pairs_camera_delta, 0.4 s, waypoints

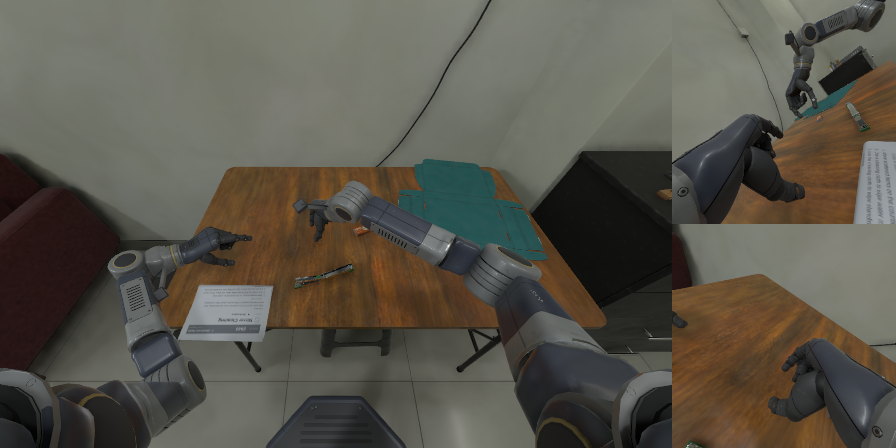R -64 18 715, -26 70 67, -27 -72 64, 27, tips 15 17 125, 15 76 126, 7 43 74, -10 40 66, -21 39 59. L -275 76 690, 60 23 77, -60 76 24, 53, tips 15 -1 125, 15 -96 126, 6 -44 74, -10 -40 67, -21 -39 60. Base. Head 0 48. Camera 640, 0 -67 -75

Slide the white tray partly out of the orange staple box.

R: position x=+48 y=-10 z=+23 rotation rx=+0.1 ry=+0.1 rz=+0.7 grip=+1 thumb thumb_x=+0 thumb_y=-1 thumb_z=+0 index index_x=+0 index_y=+0 index_z=+0 middle middle_x=+0 middle_y=+0 middle_z=+0 little little_x=+0 little_y=+0 little_z=+0 | L: position x=+15 y=-9 z=-33 rotation rx=-12.8 ry=-5.3 rz=-5.9 grip=-24 thumb thumb_x=+0 thumb_y=-16 thumb_z=+0 index index_x=+0 index_y=+20 index_z=+0 middle middle_x=+0 middle_y=+0 middle_z=+1 ring ring_x=+0 ring_y=+1 ring_z=+0 | base forward=+0 left=-1 turn_left=+0.0 | head pan=-0.2 tilt=+0.0
